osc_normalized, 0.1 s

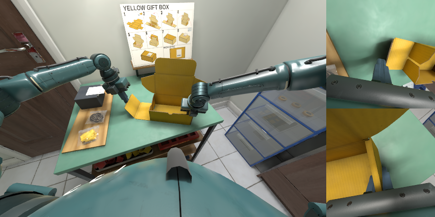R 493 -95 780, 37 -2 -93, -4 -100 0, 9. L 504 240 826, -2 -28 -96, -4 -96 28, 0. Base. Head 6 47. Camera 107 8 1215, 68 7 -73, 10 -100 0

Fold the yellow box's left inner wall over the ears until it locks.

[0.000, 0.000, 0.000, 0.000, 0.000, 0.000, 0.86, 0.000, -0.007, 0.001, -0.023, -0.002, -0.004, 0.99, 0.000, 0.000, 0.000, 0.000, 0.000]
